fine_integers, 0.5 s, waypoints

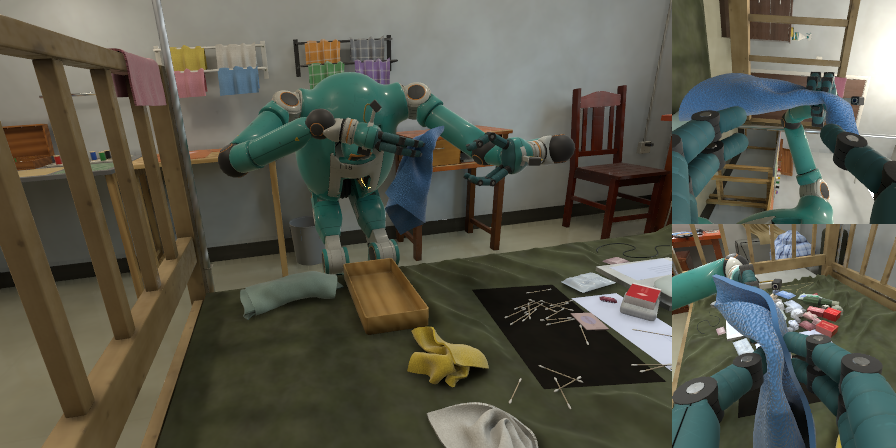R 607 12 468, 36 89 -28, 93 -37 1, 4, tips 0 -14 147, 12 7 147, -12 8 148. L 620 155 421, -4 -100 -5, 0 -5 100, 56, tips 0 37 146, 12 -36 146, -12 -36 147. Base. Camera 1448 -365 597, -93 19 -32, 22 97 -6
60670,1179,46801,-17253,-11838,-13049,439,0,-1423,14696,1152,694,14743,-1152,758,14771,61986,15485,42139,16206,-264,-343,5612,0,3708,14555,1152,-3643,14634,-1152,-3585,14656,0,0,0

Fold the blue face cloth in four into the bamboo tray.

59054,-896,53149,-16632,-12136,-12850,0,0,366,13924,1152,-530,14193,-1151,-600,14129,60640,15041,40269,14440,96,-27,5552,0,3674,14554,1151,-3593,14631,-1152,-3638,14646,-1,3,0
